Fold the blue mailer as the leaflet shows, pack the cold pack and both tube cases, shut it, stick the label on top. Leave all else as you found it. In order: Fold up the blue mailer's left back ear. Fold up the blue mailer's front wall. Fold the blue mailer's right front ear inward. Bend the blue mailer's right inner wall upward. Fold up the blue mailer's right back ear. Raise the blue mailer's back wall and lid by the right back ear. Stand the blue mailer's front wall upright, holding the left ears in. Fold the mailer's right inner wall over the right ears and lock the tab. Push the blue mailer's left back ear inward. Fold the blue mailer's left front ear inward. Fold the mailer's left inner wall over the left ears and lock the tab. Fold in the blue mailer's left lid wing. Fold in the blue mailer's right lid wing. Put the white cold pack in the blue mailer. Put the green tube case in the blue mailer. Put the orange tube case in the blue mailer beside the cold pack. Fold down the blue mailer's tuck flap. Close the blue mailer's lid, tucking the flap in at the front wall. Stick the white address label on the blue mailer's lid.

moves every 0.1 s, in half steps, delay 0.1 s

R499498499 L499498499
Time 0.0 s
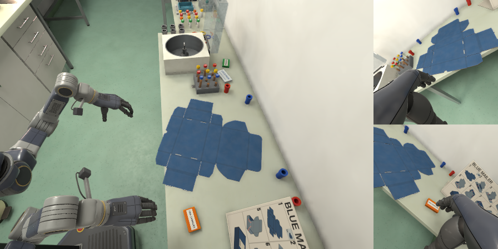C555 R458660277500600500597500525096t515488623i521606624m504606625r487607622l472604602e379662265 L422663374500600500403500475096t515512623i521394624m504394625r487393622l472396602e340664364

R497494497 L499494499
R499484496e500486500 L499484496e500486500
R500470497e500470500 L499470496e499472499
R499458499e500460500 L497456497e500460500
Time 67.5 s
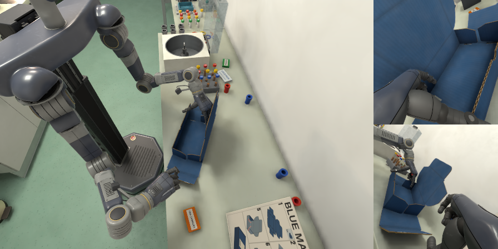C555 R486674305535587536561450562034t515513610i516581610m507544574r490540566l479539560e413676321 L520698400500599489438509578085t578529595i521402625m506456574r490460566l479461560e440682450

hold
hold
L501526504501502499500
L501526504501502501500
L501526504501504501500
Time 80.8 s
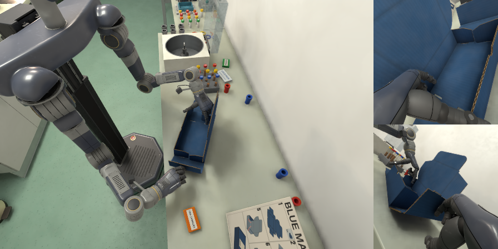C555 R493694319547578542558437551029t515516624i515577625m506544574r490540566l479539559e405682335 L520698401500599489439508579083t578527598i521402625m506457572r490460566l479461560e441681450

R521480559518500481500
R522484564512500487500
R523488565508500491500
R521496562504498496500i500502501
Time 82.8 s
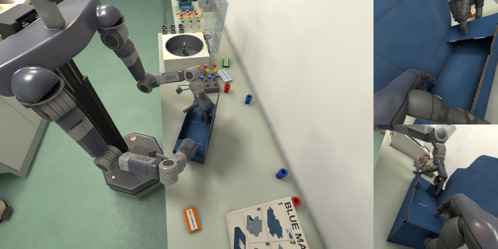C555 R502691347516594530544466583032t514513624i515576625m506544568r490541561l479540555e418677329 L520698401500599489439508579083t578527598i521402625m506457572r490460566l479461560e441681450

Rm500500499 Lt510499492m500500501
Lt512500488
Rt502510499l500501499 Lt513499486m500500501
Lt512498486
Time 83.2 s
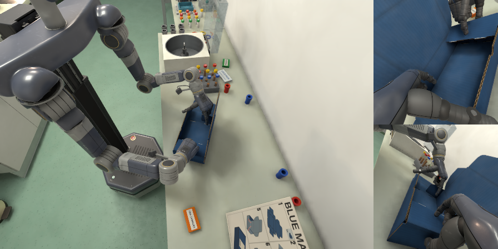C555 R502691347516594530544466583031t514514624i515576625m506544568r490541560l478540555e418677329 L520698400501599489439509579082t589526587i521402625m506457570r490460566l479461560e440682450

Rm500500499r500501499
Rr500501498 Lt503499497
Rm500501498l501500499 Lt499500502
Ri500498500 Lt498501503
Rt501508500
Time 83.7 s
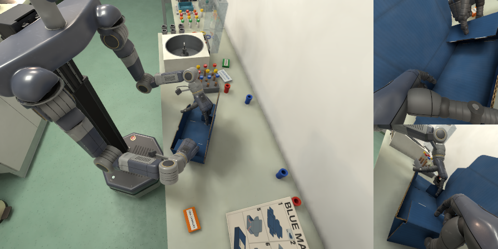C555 R502691347516594530544466583031t514514624i515576625m506545566r490542559l479541553e418677329 L520698400502599489439510579080t595524581i521402625m506457570r490460566l479461560e440682450

Ri500499500 Lt499500501
Rm500499501
Rr500500501
Rt502508499l500500501
Lt498499505
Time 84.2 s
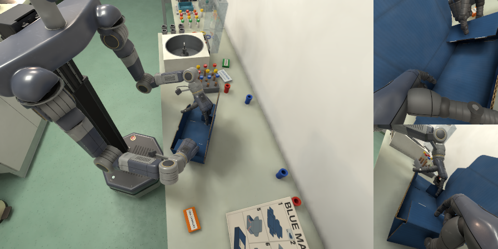C555 R502691347516594530544466583031t514514624i515576625m506544566r490542559l479541553e418677329 L520698400502599489439510578080t594524582i521402625m506457570r490460566l479461560e440682450

Lt486501515
Ri500498500 Lt481502518
Rt501509500r500500499l501500499 Lt479504517
Ri500497500 Lt481503514
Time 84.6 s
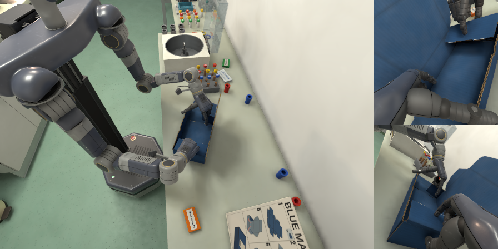C555 R502691347516594530544466583029t514516624i515576625m506544566r490542559l478541554e418677329 L520699400499599489438508578077t587521593i521402625m506457572r490460566l479461560e440682450

Rt501506500i500498500 Lt483507509
Rt501505500i500499500m500500501r500500501l500500501 Lt485508506
Rt501503500m500500502r500499502l500499502 Lt488505505
Ri501499500m500500503r500499503l500499503
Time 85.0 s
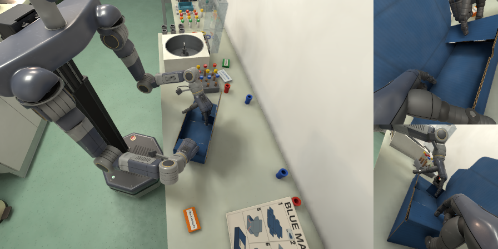C555 R502691347516594530544466583029t514516625i515577625m506544567r490542560l478540554e418677329 L520699400498599490438507578083t583527593i521402625m506457572r490460566l479461560e441681450

Rm500500503r500499503 Lt493500506
Rt501503500i501500500m500500503l501500502
Rt501503500r500500502
Rm500500502l500500501
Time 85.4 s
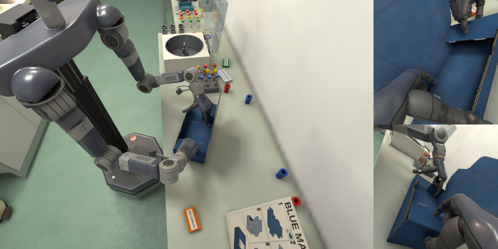C555 R502691347516594530544466583030t514515625i516577625m506544571r490541563l479540557e418677329 L520699400498599490438507578084t581528593i521402625m506457572r490460566l479461560e441682450

R500504500499498501500t500506499i499498500l500500501
R500506500490494506500t501510498i500494499
R499508501480490510500t501509499m500500499l501500500
R499508501475486511500i501493499r500500499
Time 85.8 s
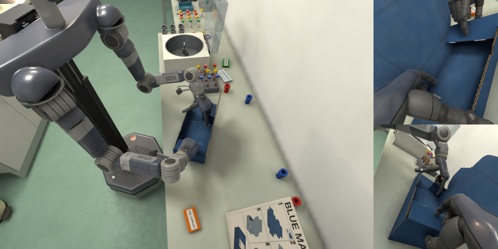C555 R502692347511597523541474587026t515518624i515575625m506544572r490541564l479540558e420676328 L520699401498599490438507578084t581528593i521402625m506457572r490460566l479461560e441682450

R499508501475486511500l500500499
R497508500477488510500t500507499
R497508500478490509500t500507499i501495500
R496508498480490507500i500495500
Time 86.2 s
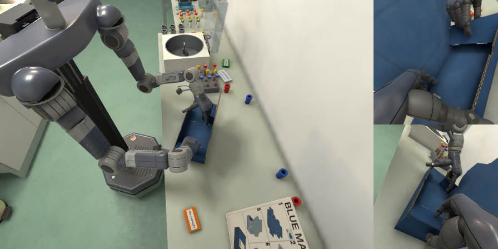C555 R501693346502600507534493594020t515523624i515572625m506543571r490541563l478540557e425673326 L520699401498599490438507578084t581528593i521402625m506457572r490460566l479461560e441682450

R496508498481492506500i500495500
R497506497488496505500t500504500i500494499
R499504496494498503500t500504500
R499504496500500500500t500505499i501495499
